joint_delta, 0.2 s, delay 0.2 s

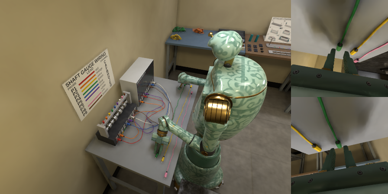R joints -7 22 -2 115 30 -134 141, 301 -448 36, 0 -65 -76, 100 -1 1, 23. L joints -6 0 -11 115 10 -141 141, 298 321 34, -1 65 -76, -100 0 1, 23. Torso joints 424. Base. Camera 121 799 1014, 32 -65 -68, -92 -40 -5

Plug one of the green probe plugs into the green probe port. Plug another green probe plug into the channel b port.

R496515479467481551503500 L500510490463490537511500 B500500500
